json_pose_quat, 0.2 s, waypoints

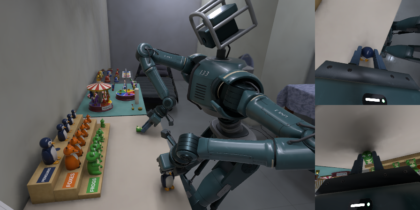R 360 -115 25, 62 -13 -77, 21 98 0, 28. L 308 282 78, 13 -56 -82, -97 -23 1, 33. Base. Camera 442 837 558, -15 -91 -38, -99 15 3
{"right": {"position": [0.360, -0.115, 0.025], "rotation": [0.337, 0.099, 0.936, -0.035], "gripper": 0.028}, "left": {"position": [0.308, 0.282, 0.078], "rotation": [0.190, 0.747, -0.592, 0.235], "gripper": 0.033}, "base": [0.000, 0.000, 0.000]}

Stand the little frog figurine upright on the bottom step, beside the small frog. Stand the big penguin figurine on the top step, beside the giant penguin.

{"right": {"position": [0.389, -0.113, 0.069], "rotation": [0.345, 0.278, 0.896, 0.044], "gripper": 0.019}, "left": {"position": [0.353, 0.266, 0.144], "rotation": [0.168, 0.793, -0.542, 0.224], "gripper": 0.024}}
